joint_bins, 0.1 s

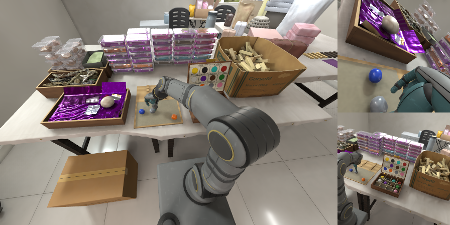R joints 3 0 20 115 28 35 -45, 440 185 56, 0 0 -100, 72 70 0, 25, tips 13 14 104, 13 65 105, 5 36 62. Torso joints 309. Base. Camera 15 149 525, 62 -9 -78, -14 -99 0

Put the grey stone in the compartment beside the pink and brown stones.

128 128 128 128 128 128 128 79 128 128 128 128 128 128 128 128 128 128 128 128 128
